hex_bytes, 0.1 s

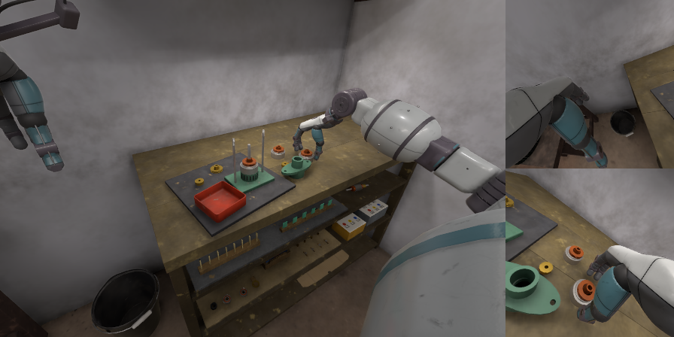R 221 408 789, -2 100 2, -58 -3 81, 74, tips 21 10 153, 33 104 155, 9 104 154. L -361 165 330, 0 100 0, 79 0 -61, 119, tips 22 14 152, 30 -130 154, 6 -130 154. Camera 448, 0 53 85, 100 0 0

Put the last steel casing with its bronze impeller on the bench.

81C7FC71780080080059F8008008008008008008008008007FF800800800800800000800800800800800800800800800
